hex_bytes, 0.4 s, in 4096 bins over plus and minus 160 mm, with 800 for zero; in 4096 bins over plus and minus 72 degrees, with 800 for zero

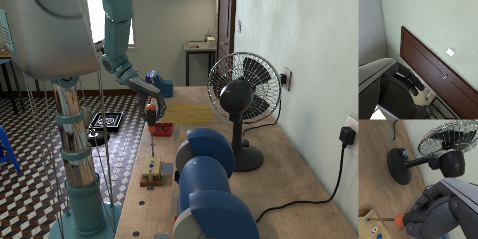R -101 385 889, 6 89 -46, 100 -3 7, 22, tips 14 28 124, 20 64 125, 4 67 125. L -388 323 1705, 42 65 63, -44 75 -49, 31, tips 15 -24 124, 21 -70 126, 4 -70 125. Base. Camera 577, -1 41 91, 100 2 0

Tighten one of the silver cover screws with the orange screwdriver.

7F281F8078B17F2964EC280F7FF808800800800800800800800800800800800800ADB800800800800800800800800800800800800
